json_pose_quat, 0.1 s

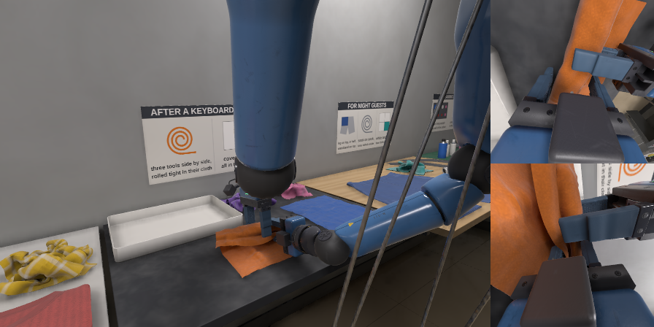R 452 -45 46, 98 0 -18, 18 0 98, 32. L 460 0 53, -15 0 -99, -99 0 15, 72. Base. Camera -127 381 388, 84 -50 -20, -51 -86 -4
{"right": {"position": [0.452, -0.045, 0.046], "rotation": [0.454, 0.542, 0.543, 0.454], "gripper": 0.032}, "left": {"position": [0.460, 0.000, 0.053], "rotation": [0.051, 0.704, -0.706, -0.052], "gripper": 0.072}, "base": [0.000, 0.000, 0.000]}

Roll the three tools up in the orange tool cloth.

{"right": {"position": [0.452, -0.045, 0.047], "rotation": [0.454, 0.542, 0.542, 0.455], "gripper": 0.030}, "left": {"position": [0.460, 0.000, 0.052], "gripper": 0.070}}
